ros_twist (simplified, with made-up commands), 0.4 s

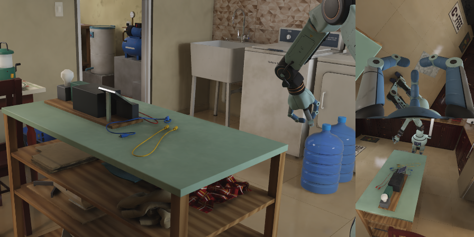R 445 -345 105, -11 -52 -85, -94 -23 26, 24, tips 0 -20 133, 17 10 133, -17 10 132. Base. Camera -384 1071 565, 71 -64 -28, -67 -75 3

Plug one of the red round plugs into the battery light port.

twist: {linear: {x: 0.000, y: 0.000, z: 0.000}, angular: {x: 0.00, y: 0.00, z: 0.00}}
gripper: {position: 0.024}
thumb: {thumb_x: 0.000, thumb_y: 0.000, thumb_z: 0.000}
index: {index_x: 0.000, index_y: 0.000, index_z: 0.000}
middle: {middle_x: 0.000, middle_y: 0.000, middle_z: 0.000}
cmd_vel: {linear: {x: 0.008, y: -0.185}, angular: {z: 0.229}}
